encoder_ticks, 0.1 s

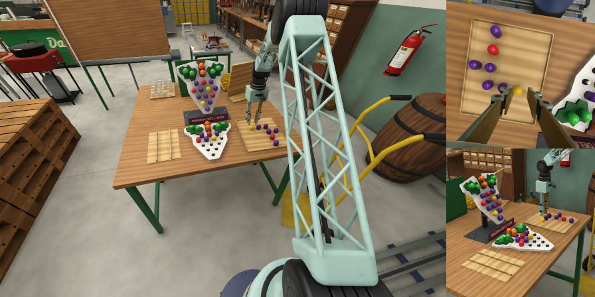R joints 14 55 75 1 51 -15, 949 -230 914, -1 1 -100, 0 100 1, 40. Torso joints 158. Camera 60 191 1591, 69 -17 -70, -23 -97 0
2210,2677,2897,2056,2623,1880,40,158

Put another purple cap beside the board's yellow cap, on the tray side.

2236,2696,2862,2047,2633,1861,40,158
